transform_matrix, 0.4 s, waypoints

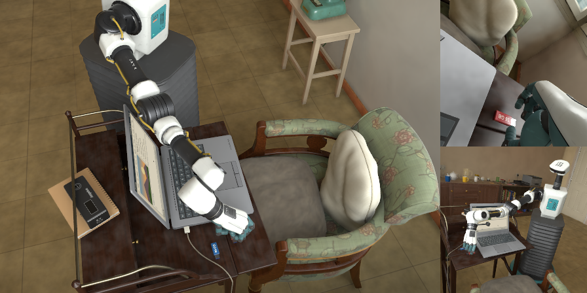R 701 -468 767, 9 -15 -98, 85 53 0, 19, tips 16 23 106, 17 71 108, 6 43 74, -10 40 66, -22 39 60. Camera 960 -945 1847, -34 53 -78, 85 52 -1
matrix: -0.525 0.846 0.092 0.701 0.833 0.533 -0.150 -0.468 -0.176 -0.002 -0.984 0.767; gripper: 0.019; thumb: 0.016 0.023 0.106; index: 0.017 0.071 0.108; middle: 0.006 0.043 0.074; ring: -0.010 0.040 0.066; little: -0.022 0.039 0.060

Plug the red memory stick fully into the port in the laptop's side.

matrix: -0.503 0.860 0.087 0.701 0.847 0.510 -0.151 -0.466 -0.174 -0.003 -0.985 0.757; index: 0.016 0.070 0.108; middle: 0.006 0.044 0.074; little: -0.021 0.039 0.060
